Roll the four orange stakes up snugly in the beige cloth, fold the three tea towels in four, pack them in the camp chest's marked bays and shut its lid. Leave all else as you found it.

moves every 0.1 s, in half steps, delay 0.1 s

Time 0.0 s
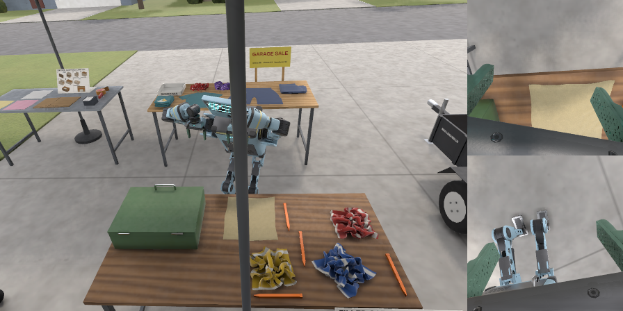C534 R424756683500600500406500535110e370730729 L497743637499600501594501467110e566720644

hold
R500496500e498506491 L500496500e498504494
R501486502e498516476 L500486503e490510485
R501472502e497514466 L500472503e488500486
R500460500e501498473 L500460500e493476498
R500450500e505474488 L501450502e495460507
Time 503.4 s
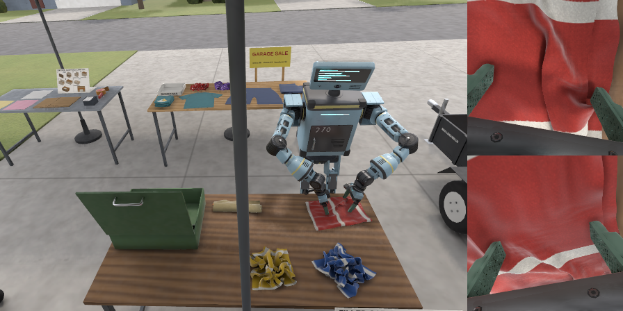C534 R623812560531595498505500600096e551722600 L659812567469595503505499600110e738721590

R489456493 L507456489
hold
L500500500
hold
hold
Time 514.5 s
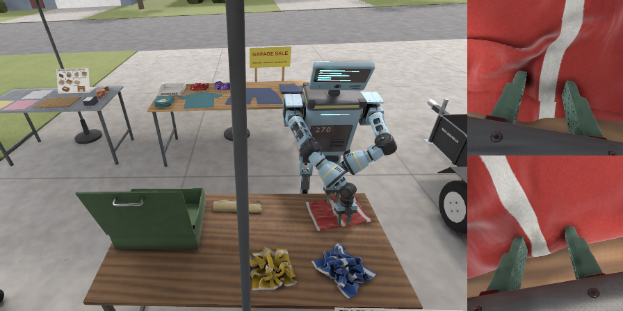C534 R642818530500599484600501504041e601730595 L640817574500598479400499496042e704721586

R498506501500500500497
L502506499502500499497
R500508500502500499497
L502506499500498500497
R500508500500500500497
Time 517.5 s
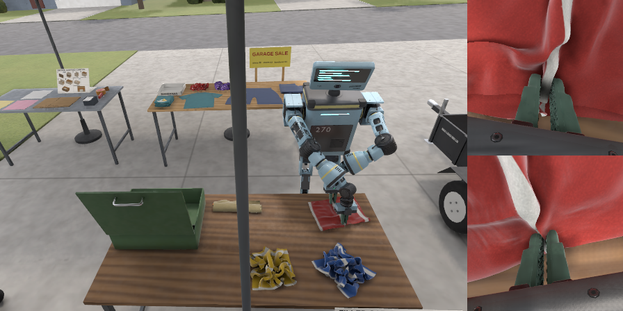C534 R642818530501599484600500504006e601730595 L640817574500598479400499496012e704721586

R498506501
hold
R500508500
hold
L503506500
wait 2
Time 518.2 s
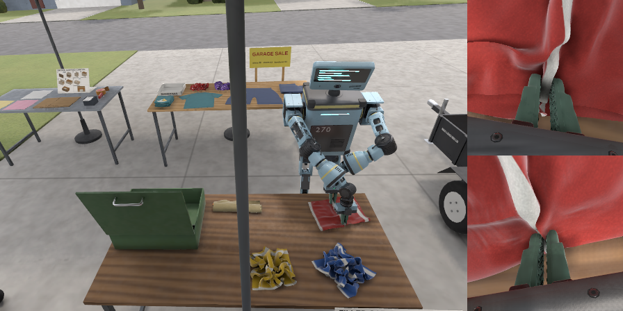C534 R642818530501599484600500504006e601730595 L640817574500598479400499496012e704721586

hold
R500508500501500502497 L500508500500500500495
hold
R500508500500500500500
hold
R498504501 L503504500502500499496
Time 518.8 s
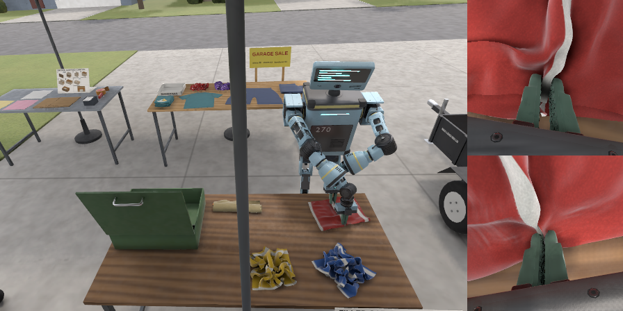C534 R642818530500599484600501504003e601730595 L640817573500598479400499496011e704721586

R498500501 L503498500
R500490500 L500490500
R500478500 L500478500
R500462500 L500460500
R500450503 L500448500
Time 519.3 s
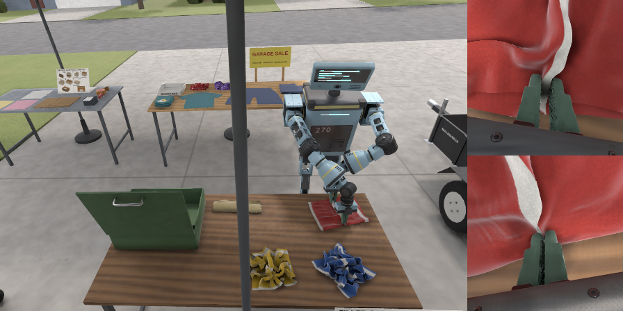C534 R642815530500599484600501504003e599728594 L640815573500598479400500496011e704720586

R498440501 L500440500
R498436501 L500438500
R500444500 L501444502e509458498
R500454500 L500454503
R500476503 L500476500
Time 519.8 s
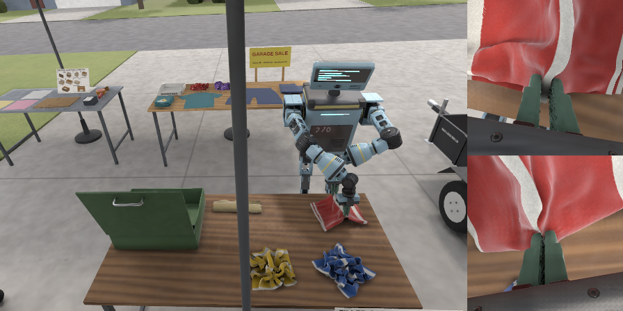C534 R642799530500599484600500504003e593716591 L640799573500598479400499496011e707709585

L500494500
hold
hold
hold
hold
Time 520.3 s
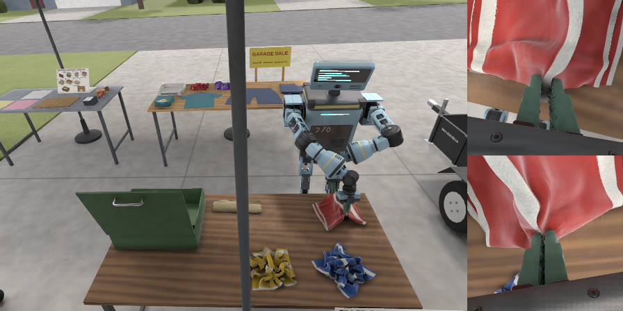C534 R642796530500599484600500504003e592714591 L640796574500598479400500496011e708707585

hold
hold
R500508500 L500510500
R500514500 L500520500
R500524500 L500532500
R502528499 L500538500
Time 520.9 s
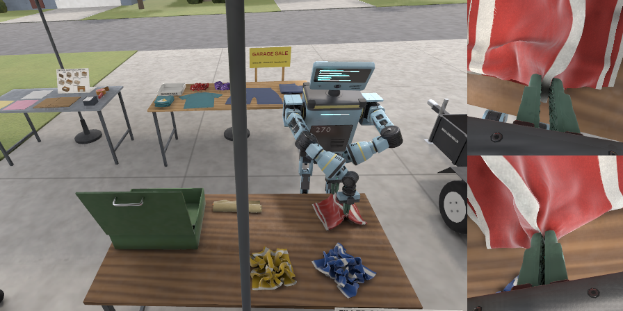C534 R641799530500599484600500504003e593716591 L640800573500598479400500496011e707710585

R502532499 L500542500
R500530500 L500540500
R500524500 L498534501
R501518502 L500524500
L501512502
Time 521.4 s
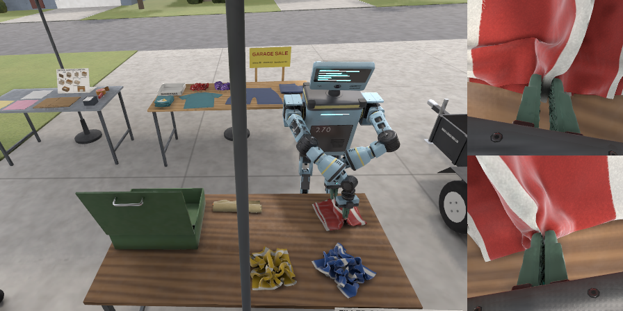C534 R642806530500599484600500504003e595721592 L640809573501598479400500496011e705716585

hold
hold
hold
R500502500500500500540 L500500500500500500539
R500502500500500500540
R500502500500500500540
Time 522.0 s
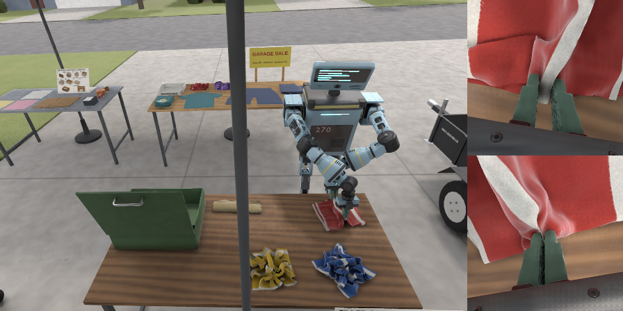C534 R642806530500599484600500504003e596721592 L640809574500598479400500496030e706717585

R500500500500500500540
R500500500500500500540
R500500500500500500540
R500500500500500500531
hold
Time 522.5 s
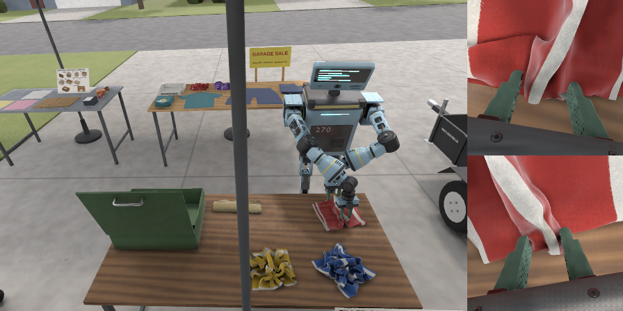C534 R642806530500599484600500504041e596721592 L640809574500598479400500496050e706716585

hold
hold
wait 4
R498486501 L500482500
R498470501 L500464500
R497458500500496500500 L502450499500504500500e510460497
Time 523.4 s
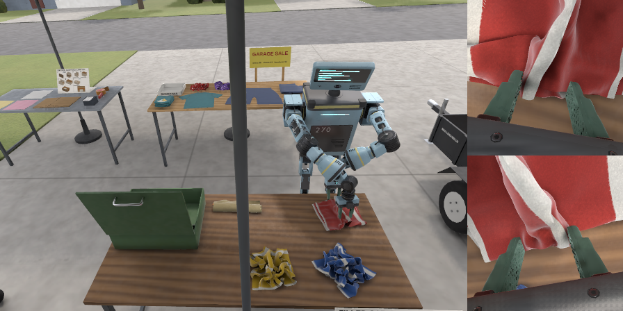C534 R641803530500599484600500504050e594718592 L640806573500598479400500496050e706714585

R498460504500492500500 L503448497500506500500
R498474504 L503466497
L500488500500502500500
hold
hold
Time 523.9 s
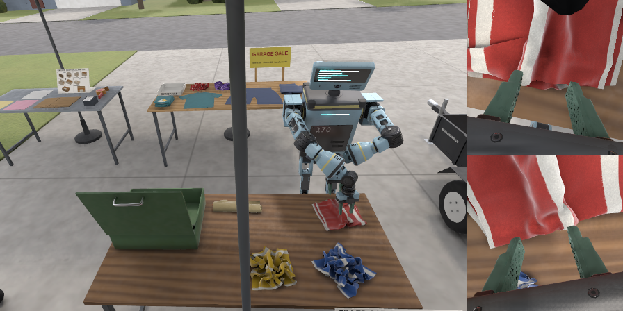C534 R641798531501599484600500508050e591714591 L640798573500598479400499499050e708708584

hold
hold
R495500504499488498540 L508500493500512500540
R491500508497474497540 L512500487500526500540
R485500510497470497540 L514500485498530501540
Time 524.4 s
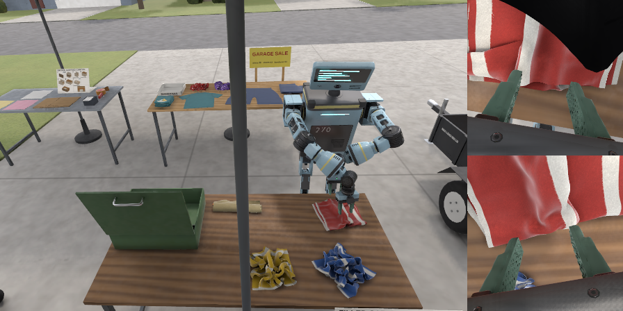C534 R640797532503598483599500517068e588714591 L642798572497598479400499509066e710708584

R486502512499470498527 L514502488498530501529
R486502512499470498500 L515502490498530501500
R488502513497470497500 L515502490498530501500
R486502515497470497500 L515500490498530501500
R485502513499472498500 L514500488498530501500
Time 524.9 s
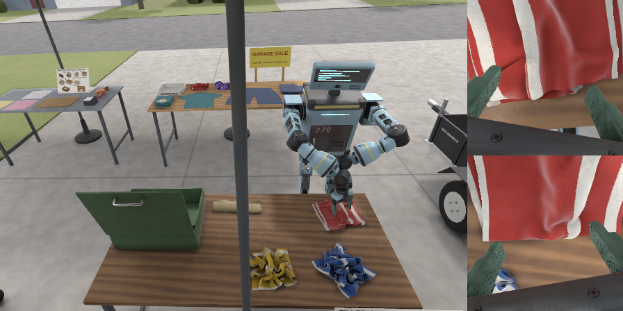C534 R637798535510598483590498544095e579713591 L645798569490597479407498536095e717707585

R486500512500472497500 L514500488498530501500e520490502
R488502513499470496500 L515502490498530501500
R486502512497470497500 L515502490498528501500
R485502513497470497500 L513502491500528500500
R486502515499470498500e475496505 L515500490500530500500
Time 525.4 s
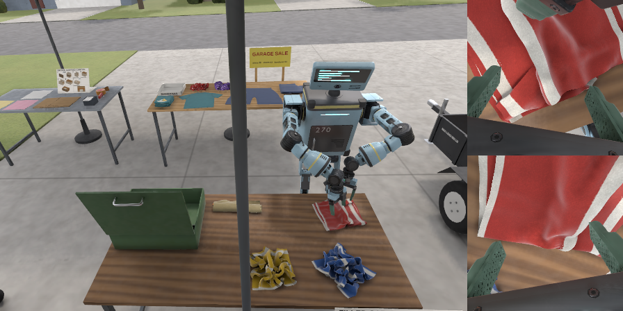C534 R633798539517597485574497567095e570713592 L649799566483597481420498560095e723705585

R486502515499472498500 L515500490498530501500
R486500512497472497500 L515500490498530501500
R488502513497470497500 L512502490498530501500
R486502515499470498500 L514502488498530501500
R486502515499472498500 L515502490498530501500
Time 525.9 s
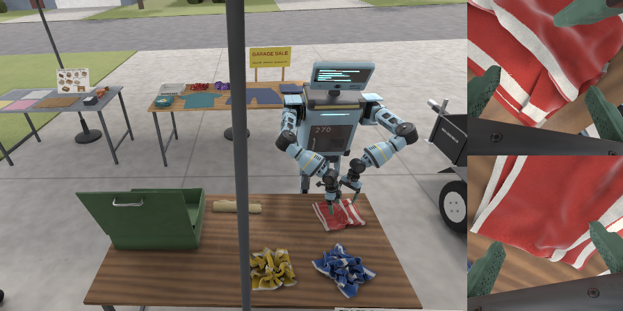C534 R629799542523597489552498585095e564713594 L653799563477596485441498581095e729705586

R485502513497472497500 L516500491498530501500
R486502515497470497500 L515500493500528500500
R485502513497470497500 L513500491500530500500
R486502515500470497500 L515502490500530503500
R486502515499470498500 L515502490500530503500
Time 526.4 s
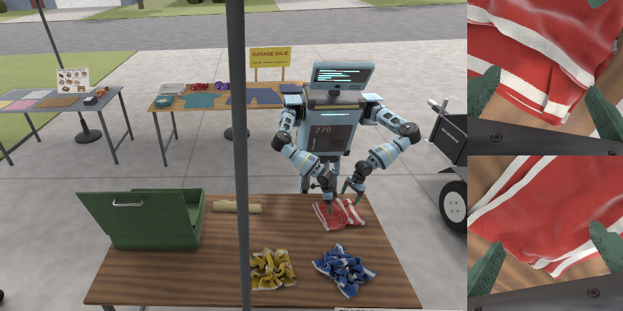C534 R625799546528596494527498596095e558716596 L657799560472596491465498594095e734707587

R488502513497470497500 L513502491498530501500
R485502513497472497500 L515500490498530501500
R485504513499472498500 L513504491498528501500e508506503
R491520511499478498500 L510522494498522501500
R495540507499486498500 L506540498500516500500
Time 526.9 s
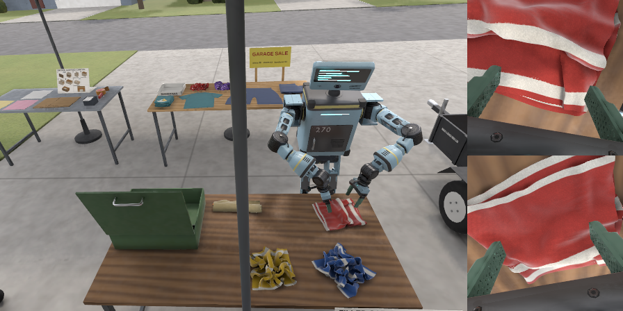C534 R622801550530595500501500600095e554718598 L660801558469595497491500600095e737709588

R498550504500492500500 L502548499500508500500
R500540500 L497540497
R500524500 L497524500
L498508501
hold
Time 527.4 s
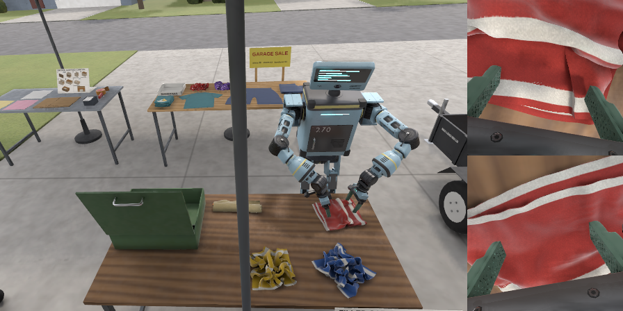C534 R622810550530595501498500600095e556724598 L660809558469595499494500600095e735716588

hold
R498524494500496497500 L511524501
R495542491500494497500 L520542502500502500500
R496534495 L517534501
R499508496
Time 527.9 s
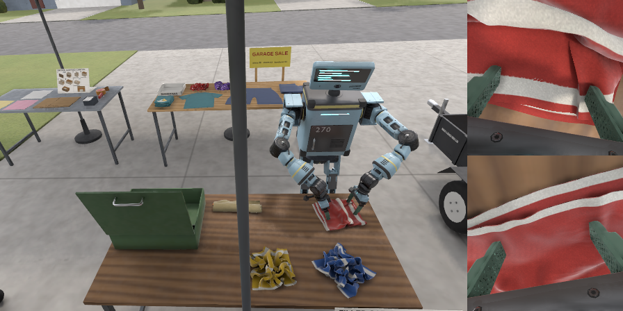C534 R621816549531595502495500600095e557727598 L663815558469595499495499600095e735719589

hold
hold
hold
hold
R500502500 L500502500
R500504500 L500506500
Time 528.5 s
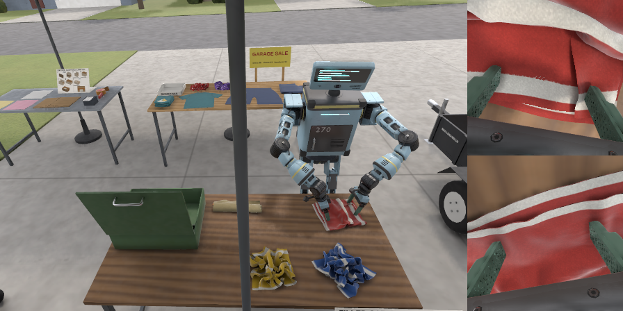C534 R621816549532595502495500600095e558728598 L663815558469595499495500600095e736719589

R500508500 L500508500
R500508500 L500508500
R500508500 L500508500
R500508500 L500508500
R500498500 L500500500
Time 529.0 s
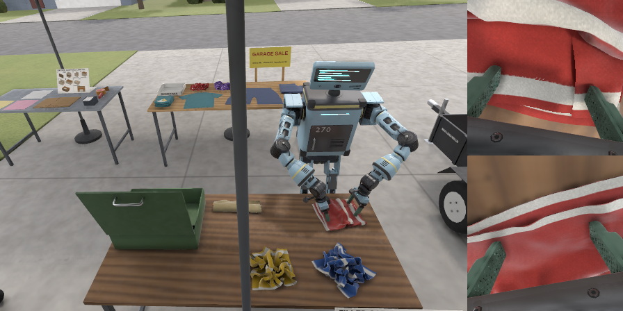C534 R621818549532595501495500600095e558729599 L663817558469595499495500600095e735721589

hold
hold
hold
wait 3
R500502500 L498502501
R501504502 L498504501
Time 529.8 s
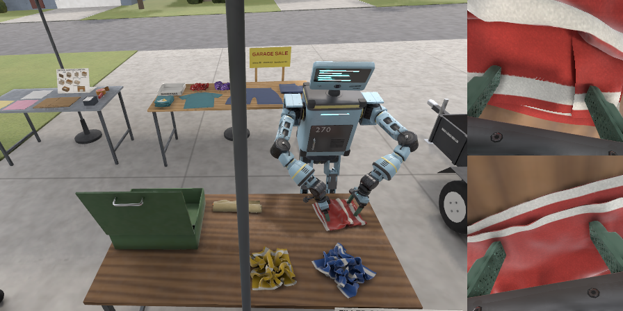C534 R621817549531595502495500600095e558729599 L663817558469595499495500600095e735720589

R501506502 L500506500
R500506500 L500508500
R500508500
L500506500
R500506500
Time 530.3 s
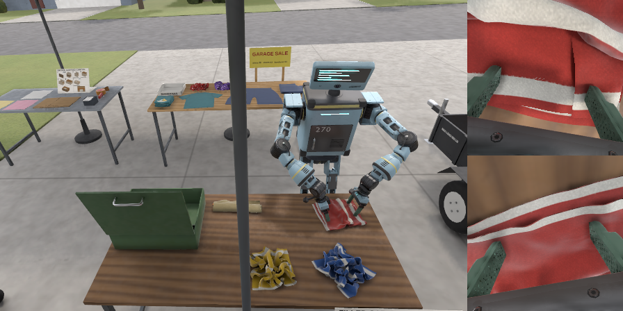C534 R621818549532595502495500600095e558730599 L663817558469595499495499600095e735721589

hold
hold
hold
L500504500
R500504500 L501504502500500500500
hold
R500502500 L500504500
hold
R500504500
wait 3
L500506500502500499500
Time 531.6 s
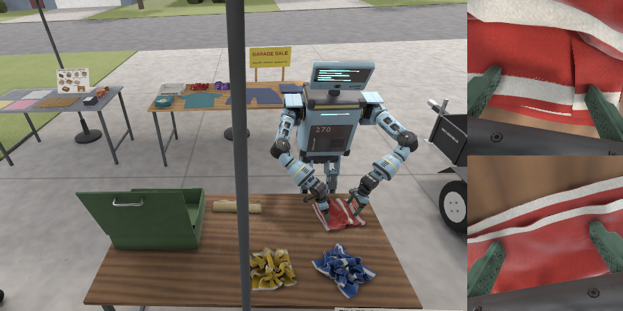C534 R621818549532595501495500600095e558730599 L663817558469595499495499600095e735721589

hold
hold
R500506500
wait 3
L501504502
R494504500 L504504502
R489504499 L508506501
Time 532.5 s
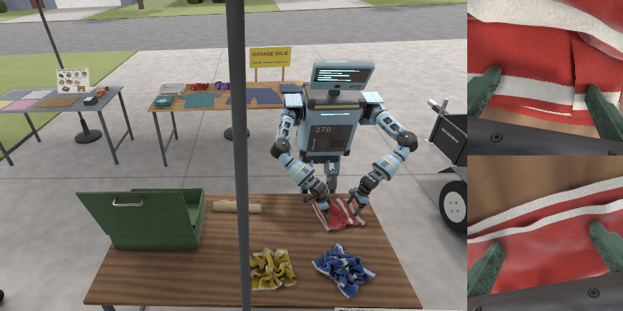C534 R621818549532595502495500600095e558730599 L663817558469595500495498600095e735721589

R480504498 L514506501
R475504498 L518506503
R472506498 L518506503
R472506498 L520506502
R472506498 L520506502
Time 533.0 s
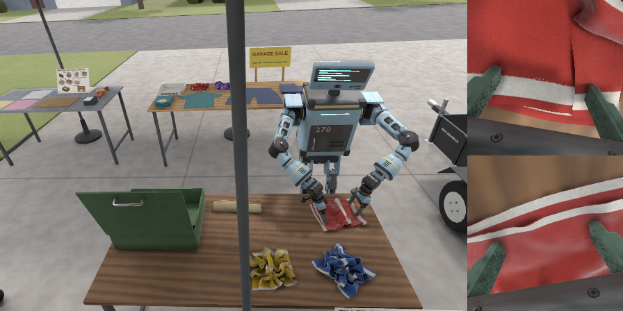C534 R616818549532595501495500600095e554730600 L666817558469595500495498600095e738721590

R470506496 L520506502
R470506496 L520506502
R470506499 L520506502502500499500
R470506499 L520506502
R472506498 L518506503
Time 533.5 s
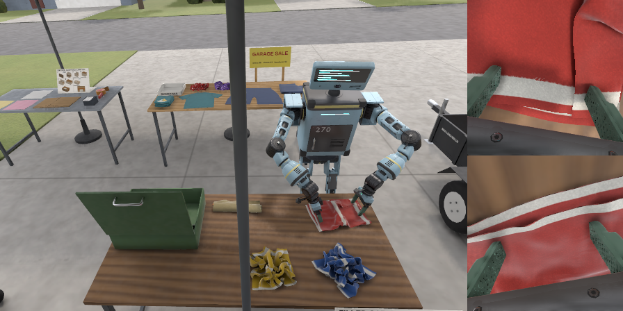C534 R609818548532595502495500600095e551730601 L670817559469595500495498600095e741720591

R477506498 L517506501
R482506497 L514506501
R489506499
hold
hold
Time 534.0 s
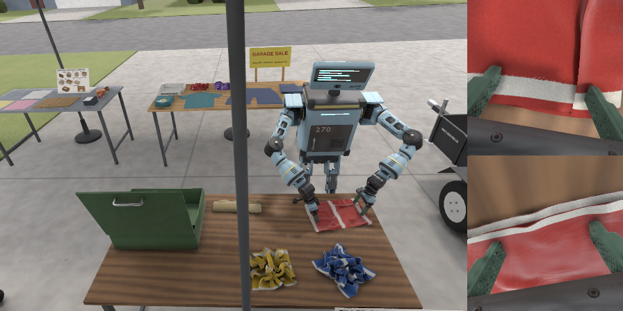C534 R605818548532595502495500600095e549730603 L673817559469595500495498600095e743720592

R494488500 L503488500
R496470498 L503470500502498499500
R506460495500508503500 L494460502502492499500
R512466495501514502500 L488466505502486499500
R510482497501510502500 L491482505502488499500
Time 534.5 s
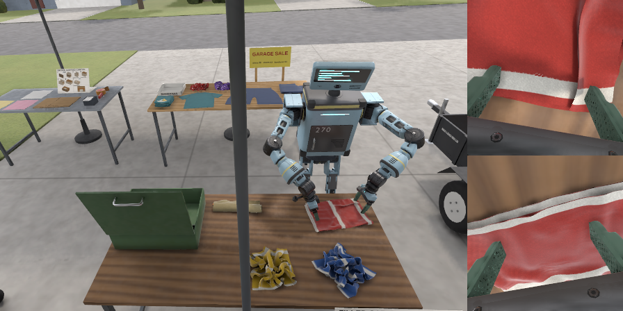C534 R605812547531595501497500600095e547726602 L673811559470595500493498600095e745717592

hold
hold
hold
R512492495502514499460 L488494505502488499471
R525486489503528500460 L478488508502476496500
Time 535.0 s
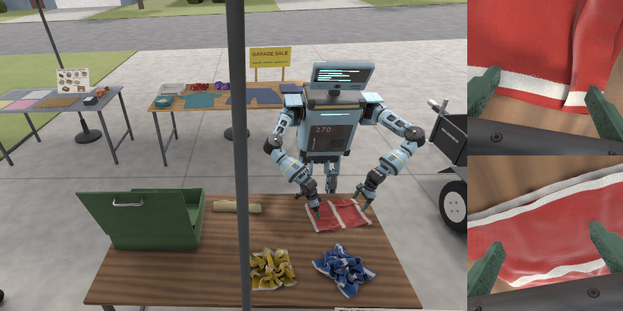C534 R606810547530595500502500600095e548724602 L672809560470595499487497599095e744715591

R528486487503530500460 L474486509503472495500
R526492488503530503500 L476490512505472496500
R524492488503530503500 L478492511505470496500e477482491
R525490486503528503500 L478490511503470497500
R524490488503528503500 L477490510503470497500
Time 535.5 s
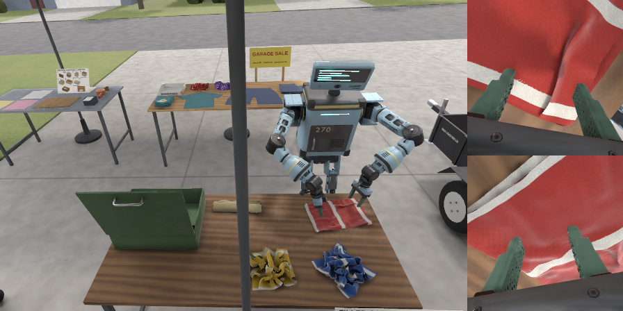C534 R614806543528596493531497595050e553721599 L665806563475597495460495592066e738709589

R524492488503530503500 L478492511505472496500
R525490486503530503500 L478490511505472496500
R524490488503528503500 L476490512505470496500
R524490488503528503500 L478490511503470495500
R524490488503528503500 L478490511503472495500
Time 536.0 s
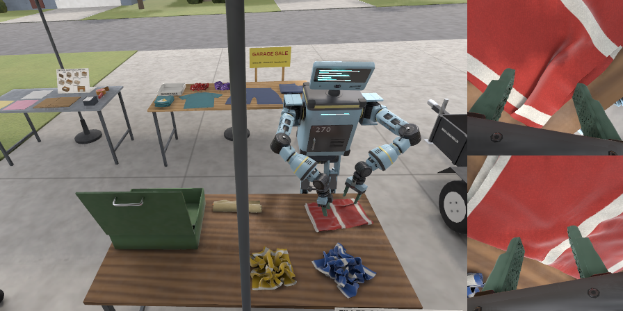C534 R620803539523597489556496583050e560718596 L659803566481598493436493577066e731707587

R524490488503528503500e529484488 L478490511505472496500
R524490488503528503500e532484488 L476490512503470497500e472490495
R524490488503530503500 L479490513503470497500e472488495
R524488488503530503500 L478488511505472496500
R523492490503528503500 L478492511505472496500
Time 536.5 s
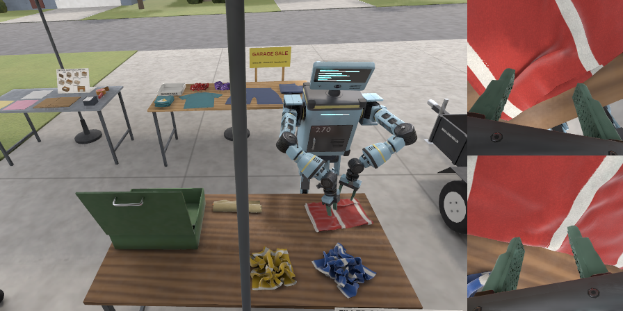C534 R627800536517598486576496564050e569715593 L653800569486599492418493557066e724705585

R524490488503528503500 L476490512505470496500
R522490486503528503500 L476488512505470496500
R522490489503528503500 L478490511505472496500
R523490490503528503500 L479490513503472497500
R525490489503530503500 L479490513502470496500
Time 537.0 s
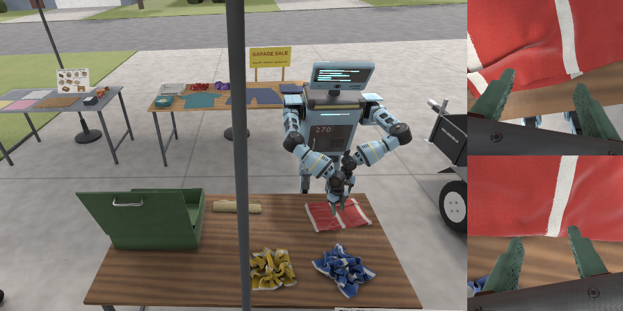C534 R633798533510598485591497542050e578714591 L647797572492599493405495532066e717705585

R524490488503530503500 L476490512503470495500
R524488488503528503500 L476490512505472496500
R524488488503528503500 L478490514505472496500
R523490490501528502500 L479490513505472496500e472492501
R518494493501522502500 L482490510503476497500
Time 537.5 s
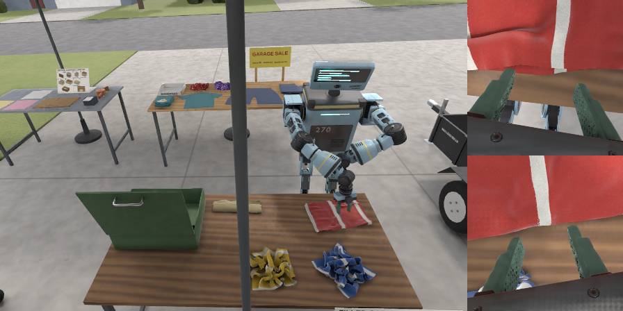C534 R639794529503599485599499515050e590714591 L641794576498600496400499505066e709704585

R513494494501516502500 L487494506502484499500
L493498504502492499500
L498500501
hold
hold
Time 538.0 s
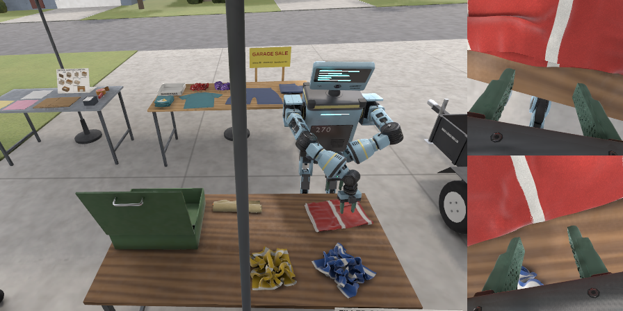C534 R642794528501599486600499505050e593714591 L639793577500600497400500494066e707703585

R499514498500500500510 L499514498500500500506
R500530497 L499530498
R500550500 L497548497500498500500
R500560500 L496560495501496502500
R500568500 L497566497
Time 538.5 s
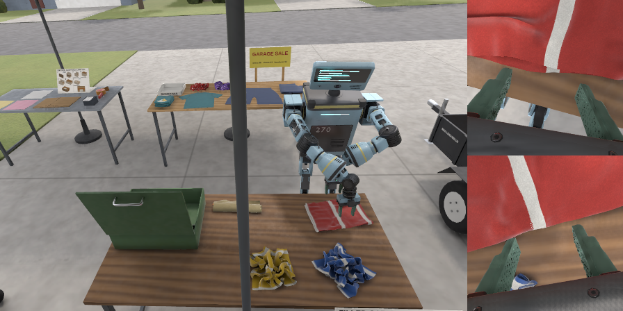C534 R641803528501599486600500506060e596721592 L638803576500600498400500493072e704710585

R499566498 L497564497500498500500
R500552500 L497552497500498500500
R500538500 L497538497
R500520500 L499520498
hold
